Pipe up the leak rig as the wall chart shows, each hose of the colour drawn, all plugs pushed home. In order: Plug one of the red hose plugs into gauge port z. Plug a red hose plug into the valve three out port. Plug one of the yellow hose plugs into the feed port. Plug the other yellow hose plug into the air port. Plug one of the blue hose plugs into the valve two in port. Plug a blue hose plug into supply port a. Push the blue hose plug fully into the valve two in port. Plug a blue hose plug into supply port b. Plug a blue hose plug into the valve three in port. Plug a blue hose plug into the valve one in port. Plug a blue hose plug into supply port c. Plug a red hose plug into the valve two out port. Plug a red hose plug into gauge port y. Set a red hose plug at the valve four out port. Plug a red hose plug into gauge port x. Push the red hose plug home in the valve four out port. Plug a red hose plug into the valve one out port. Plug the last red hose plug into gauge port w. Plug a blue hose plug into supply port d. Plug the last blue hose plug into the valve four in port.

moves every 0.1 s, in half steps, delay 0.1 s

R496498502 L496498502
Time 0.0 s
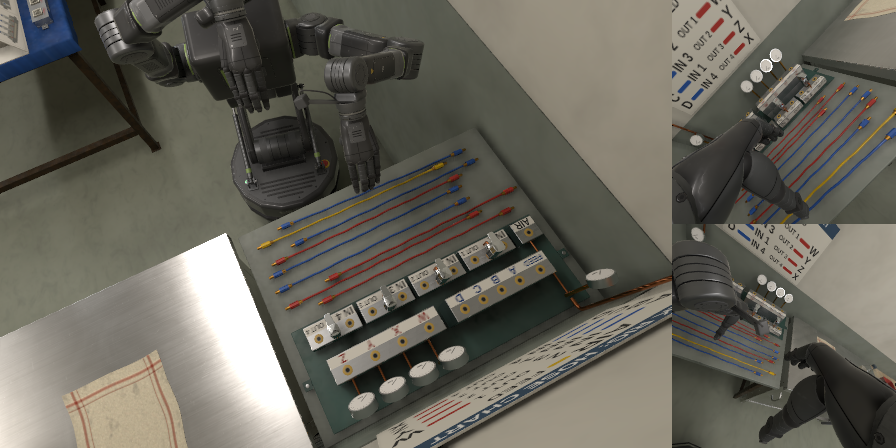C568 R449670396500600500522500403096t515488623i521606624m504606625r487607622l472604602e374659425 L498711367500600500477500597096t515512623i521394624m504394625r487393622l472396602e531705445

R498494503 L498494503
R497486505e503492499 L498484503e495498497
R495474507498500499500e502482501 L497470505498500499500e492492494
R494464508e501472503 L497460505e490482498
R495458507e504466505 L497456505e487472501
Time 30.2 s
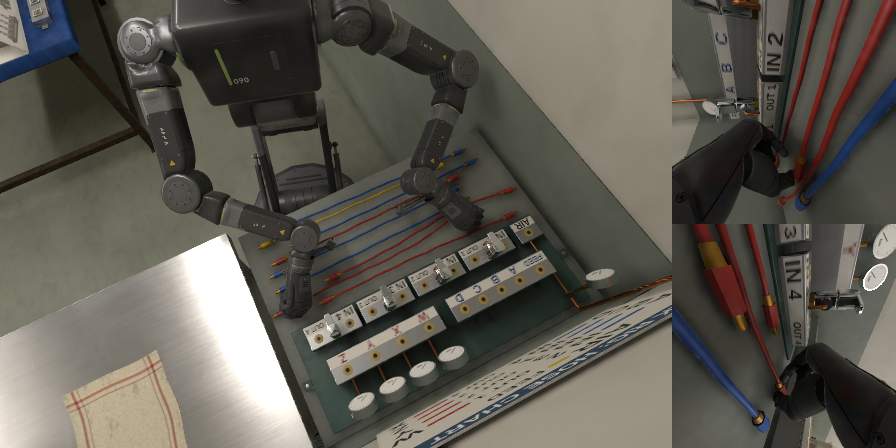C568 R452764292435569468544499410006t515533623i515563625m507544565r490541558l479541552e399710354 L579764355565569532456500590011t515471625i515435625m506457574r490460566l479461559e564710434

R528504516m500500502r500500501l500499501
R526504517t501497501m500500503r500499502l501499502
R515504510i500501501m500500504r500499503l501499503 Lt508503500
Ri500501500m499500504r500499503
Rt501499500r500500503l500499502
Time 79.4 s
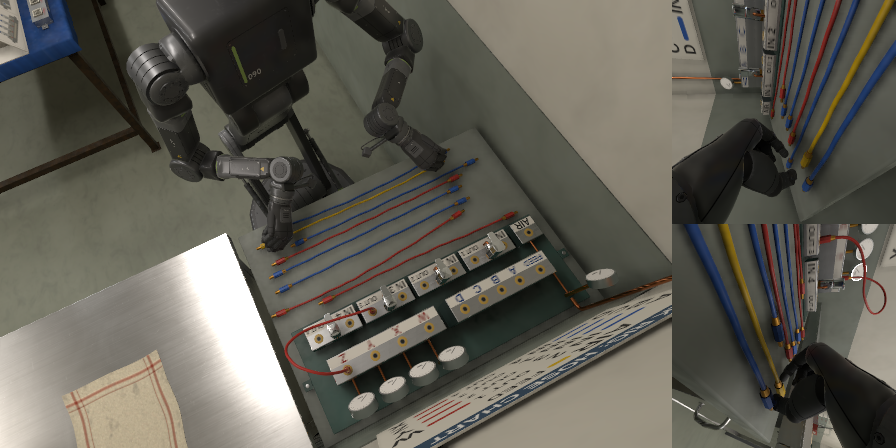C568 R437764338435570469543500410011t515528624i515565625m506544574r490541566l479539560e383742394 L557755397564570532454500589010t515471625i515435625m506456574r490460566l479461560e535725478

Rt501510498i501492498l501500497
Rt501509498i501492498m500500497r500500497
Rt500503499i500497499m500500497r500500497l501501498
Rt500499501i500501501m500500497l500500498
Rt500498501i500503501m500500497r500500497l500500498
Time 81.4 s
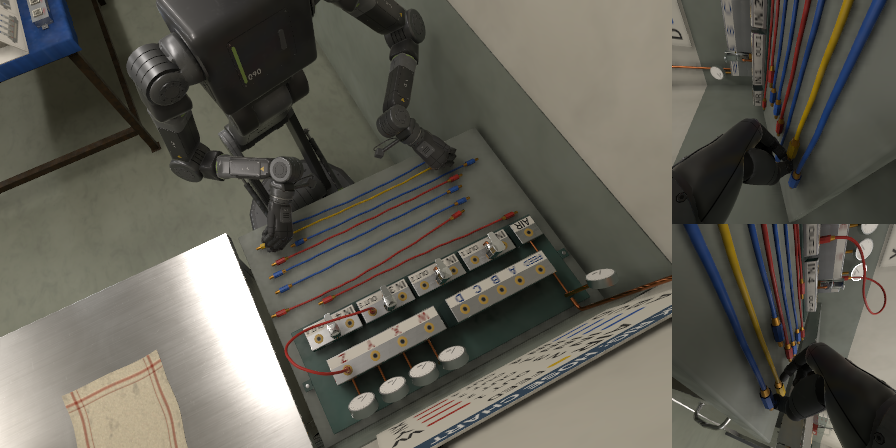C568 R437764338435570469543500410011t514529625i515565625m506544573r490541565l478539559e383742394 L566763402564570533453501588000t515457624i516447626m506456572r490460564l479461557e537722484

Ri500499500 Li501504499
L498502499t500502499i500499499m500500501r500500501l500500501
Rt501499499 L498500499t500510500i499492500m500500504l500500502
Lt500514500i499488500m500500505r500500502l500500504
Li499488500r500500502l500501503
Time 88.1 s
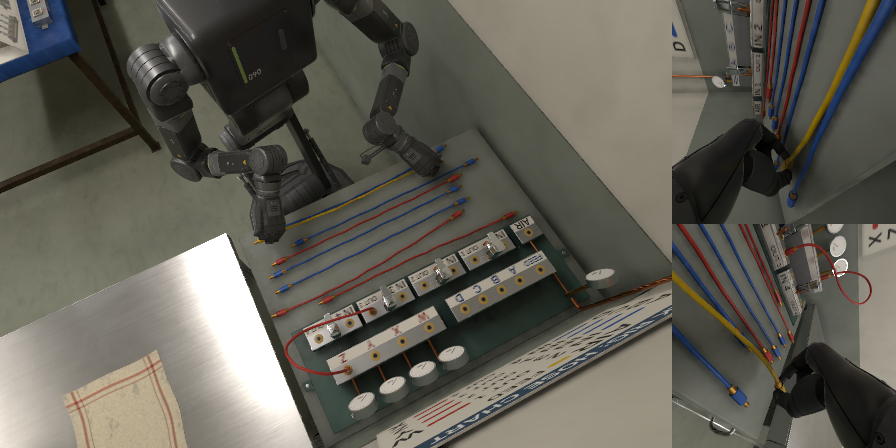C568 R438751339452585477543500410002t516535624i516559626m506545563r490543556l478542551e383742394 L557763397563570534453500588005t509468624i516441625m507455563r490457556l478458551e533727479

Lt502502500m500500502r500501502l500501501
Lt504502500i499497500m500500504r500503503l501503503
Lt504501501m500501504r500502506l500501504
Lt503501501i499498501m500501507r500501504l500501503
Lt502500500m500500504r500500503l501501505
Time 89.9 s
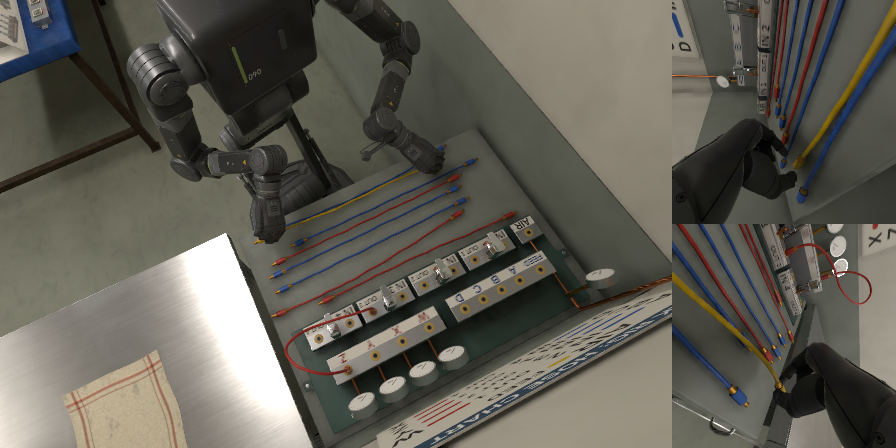C568 R438751339452585477543500410002t515535624i516559625m506545563r490543556l478542551e383742394 L557757397563570533453501588014t515473624i515434625m506456574r490460566l479461560e533726479

hold
hold
hold
L497508500500508500500t501498500
L495516504500514500500t501492499i501506499m500501499r500500499l500500499
L494520505500518500500t500498500i500501500m500501500r500500501l501500500
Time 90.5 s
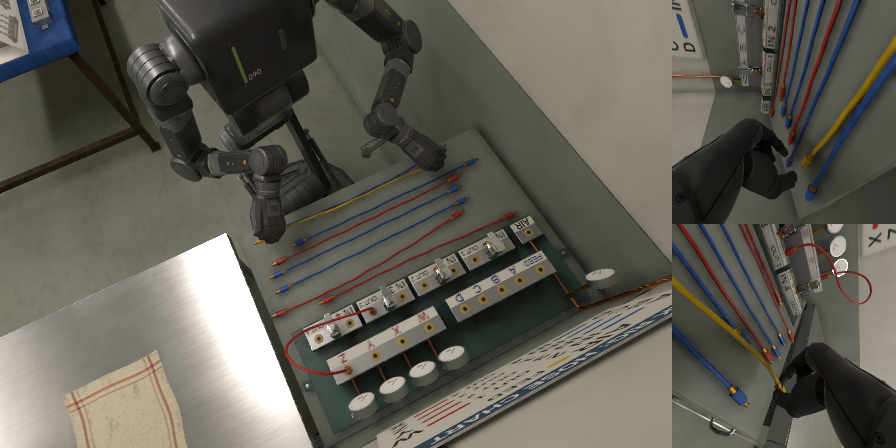C568 R438751339452585477543500410002t515535624i516559625m506545563r490543556l478542551e383742394 L557756397564570532455500589013t515473624i515434625m506456574r490460566l479461560e535725479

L494518505500516500500t500495499i500504499r499500500
L496522502500510500500t499503501i499499501m500500501r500500501l500500501e506490515
L497526500i499499501
L500522497
L498516499t500501500
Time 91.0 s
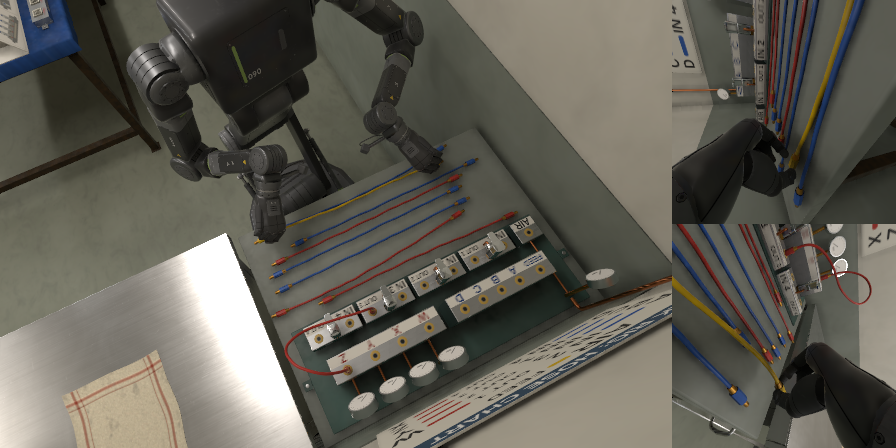C568 R438751339452585477543499410002t515535624i516559625m506545563r490543556l478542551e383742394 L556762398567569525464501593009t515470625i515436625m506457574r490460566l479461560e536723484

hold
hold
hold
L501500498
Lt501496500i501505500
Lt501494500i501506500
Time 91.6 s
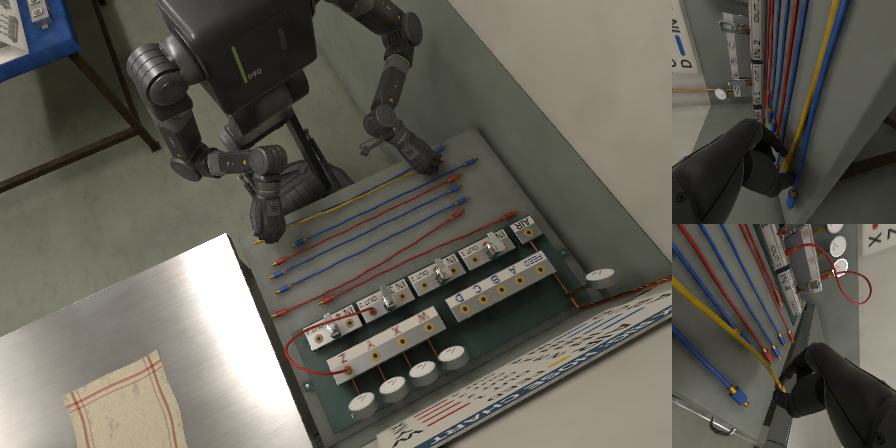C568 R438751339452585477543499410002t515535624i516559625m506545563r490543556l478542551e383742394 L556764398567570525464500593010t514471624i515435626m506457574r490460566l479461560e535724484

Li501507500
Lt500495500i501507500
Lt500497500i501508500
Lt501493498i502509497m500500499r500500499l500500499
Lt502484494i503517492m500500497r500500497l501500497
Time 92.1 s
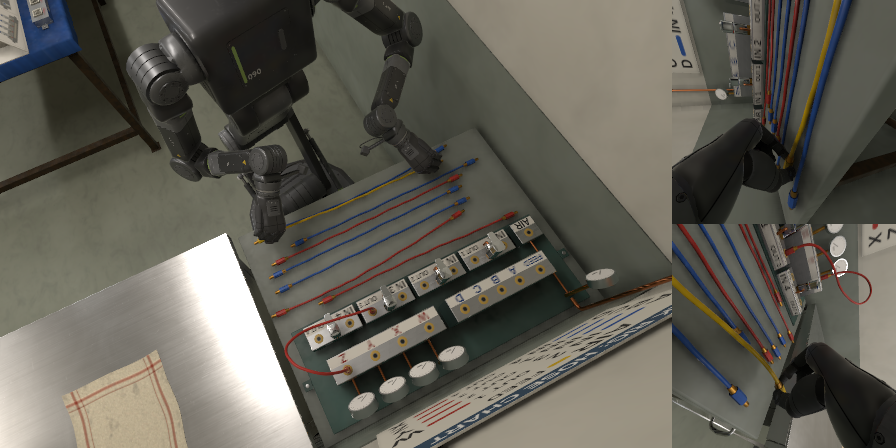C568 R438751339452585477543499410002t515535624i516559625m506545563r490543556l478542551e383742394 L556763398567570525464501593003t515466625i516440627m506457574r490460566l479461560e535724484

Lt503474489i505525487
Li505525488m500500497r500500497l501499497
Lt502483494i503518493m500500497r500500497l501500497
Lt503481493i504520492m500500497
Lt503478491i504523490m500500497r500500497l500500498
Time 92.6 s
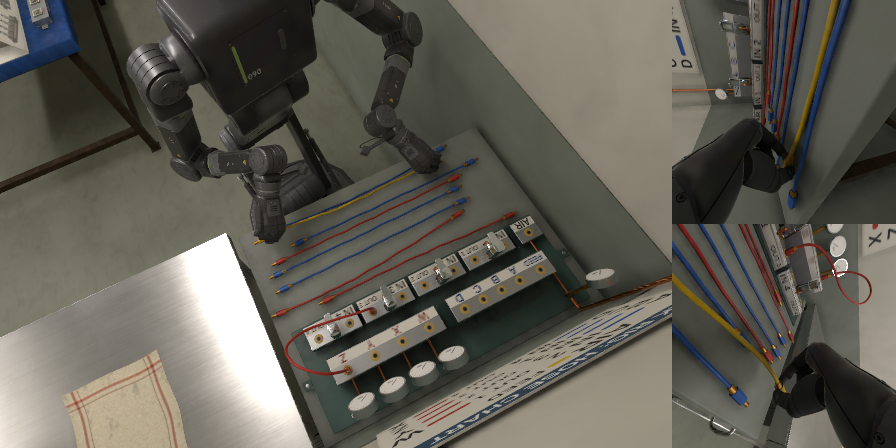C568 R438751339452585477543499410002t515535624i516559625m506545563r490543556l478542551e383742394 L556764398567570525464501593000t515465624i516442626m506456570r491460562l479461556e535724484

Lt503476490i504525489m500500497r500500497l500500498
Li502525488m500500497l500500498
Lm500500497r499499498l500499498
Lt505476490m500500497r499499498
hold
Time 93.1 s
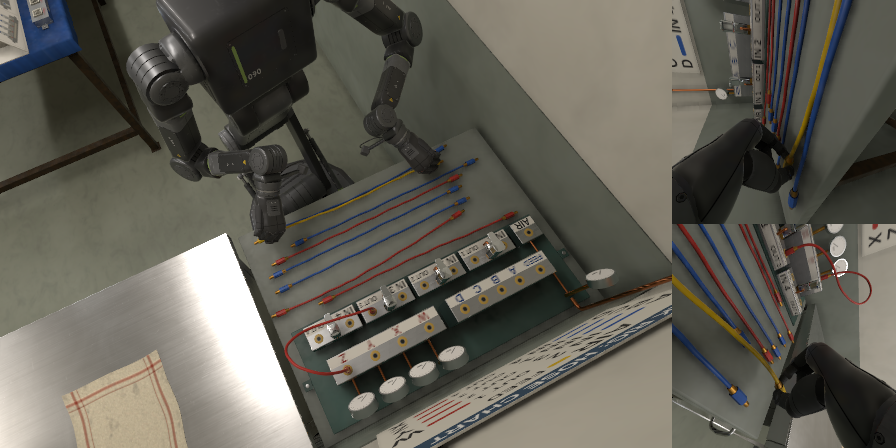C568 R438751339452585477543499410002t515535624i516559625m506545563r490543556l478542551e383742394 L556763398567569525464501593000t514464624i516442626m506456566r491460558l479461553e535724484

hold
Lm500499499r500499499l500499499
L500496500500500503500
Rt500511497i502489497 L498488499499500507500
L500472497495500514500t505478491i504523490r500498499l500499499
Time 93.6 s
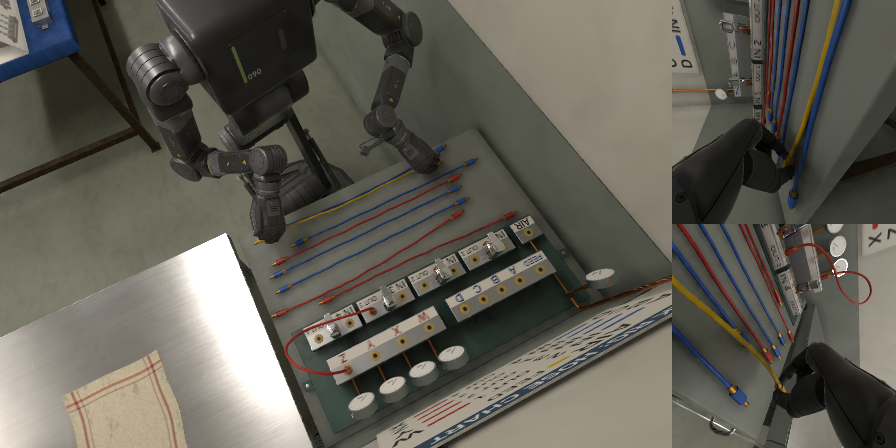C568 R438751339452585477543499410002t515535624i516559625m506545563r490543556l478542551e383742394 L556763398567570525464500593001t514464624i516442626m507455563r490459557l478459551e535723484

L498458496493500519500t504486495i502515494m500499499
L498450496492500524500t503490496i502511496
L498448499490500525500t502489496
L498456499493500522500
L498476499
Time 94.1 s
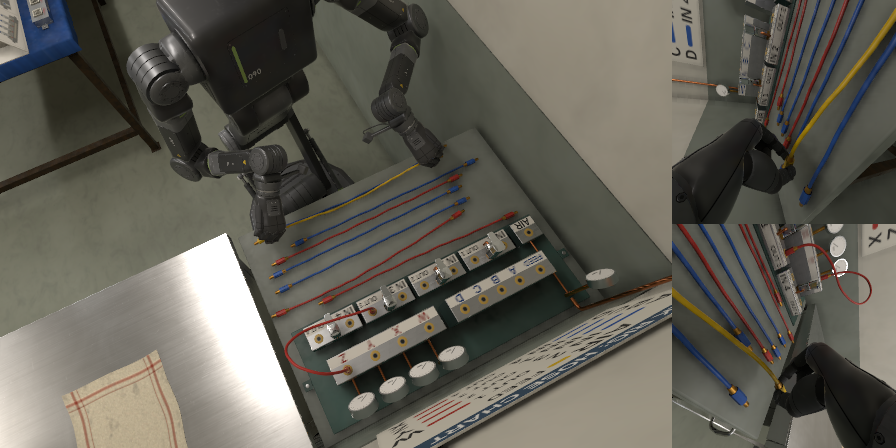C568 R438751339452585477543499410002t514535624i516559625m506545563r490543556l478542551e383742394 L555754398553582520464500593003t516465624i516442626m507454562r490457556l478458550e539719487

hold
hold
hold
hold
hold
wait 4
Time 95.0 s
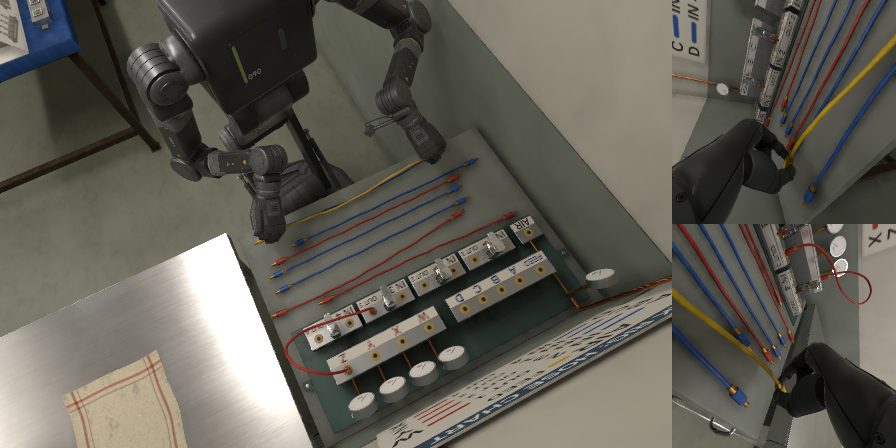C568 R438751339452585477543499410002t514535624i516559625m506545563r490543556l478542551e383742394 L555751398549585519464500593002t516465624i516441626m507454562r490457556l478458550e540718487

R511492489500502490500 L509494489489498504500
R522486479497504480500t503516495i502485494 L517488478480496510500t501484495i502516494m500501501
R532480472496504472500t503517494i502484493 L526484470472494514500t501483494
R534478469494504468500t503517494i503483493e513500487 L530484465468492516500i503517493
R536476467496506466500e506498472 L531484463467492517500t502483494
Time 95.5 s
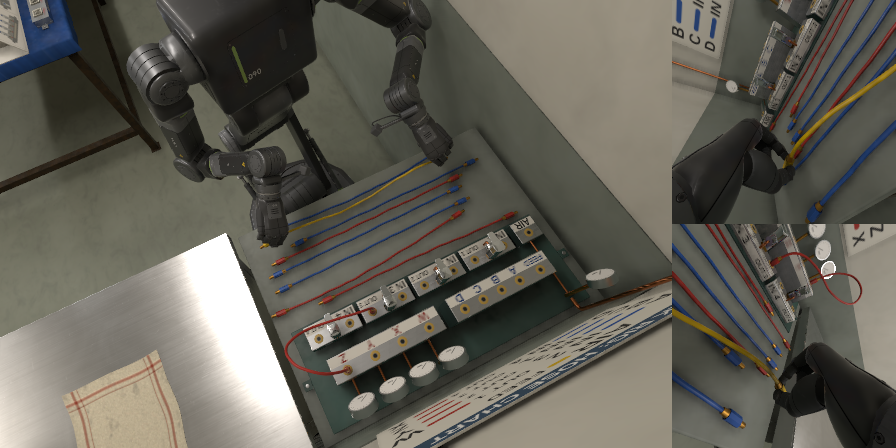C568 R444749335465591476540492409002t515535624i516559625m506545563r490543556l478542551e386742394 L559749393543590507461511591002t515465624i516442625m507455563r490457556l478458550e541717488

R536476467496506466500e501496463 L531484463467492517500
R538476467496506466500e501496460 L533482464468492516500
R540478471496506466500e503496464 L531482466468490516500
R544476473497506468500e510496467 L533482467468488518500
R550474475499508466500e515496464 L536482467467488520500
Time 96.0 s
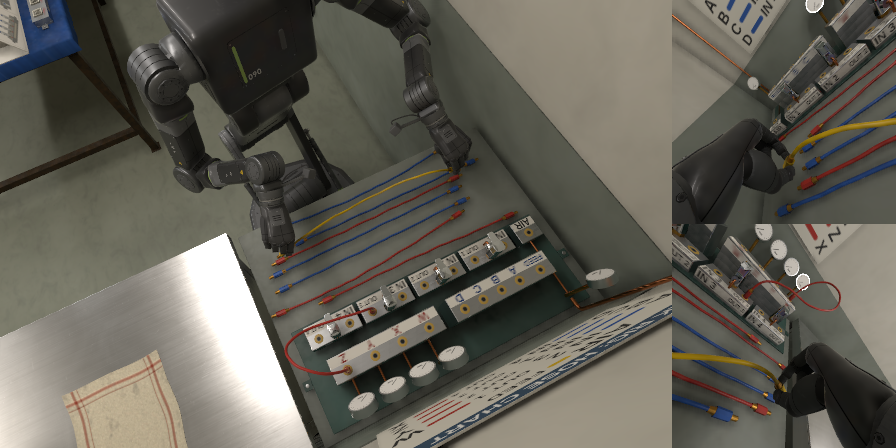C568 R455743327492596474530478407002t515535624i517559625m506545563r490543556l478542551e387742385 L567745383529594482450530581002t515465624i517442625m507455563r490457556l478458550e540718489

R557472476500510464500e528498474 L540480468470488520500
R561472476500510464500e532496474 L539480469471486521500t503481493i502518493
R566470480501510466500e534492463 L542478469471484521500t503483494i501516494
R568470484503510467500e534488453 L540480471473484522500
R571470487506510466500e535486451 L542478472476484522500
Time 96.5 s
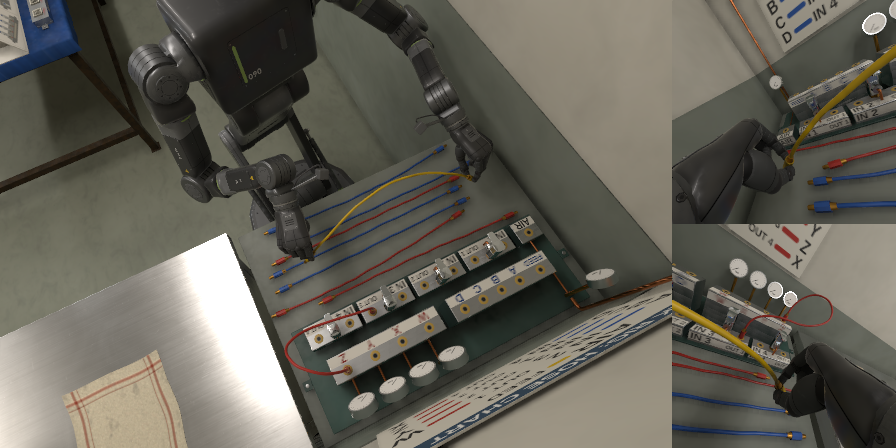C568 R472735321519595474514471405002t515535624i517559625m506545563r490543556l478542551e394740377 L577740374515590460434539564002t515465624i516442625m507455563r490457556l478458550e538720486

R573470488506510466500e538484454 L542478475476482522500
R575470492506512466500e543482455 L544480476476480524500
R576472496507512468500e546480457 L541482476478480526500
R580474501509514469500t504517494i502484494e550474455 L542480479480480525500
R582476505510514470500e553468455 L539482482482478524500
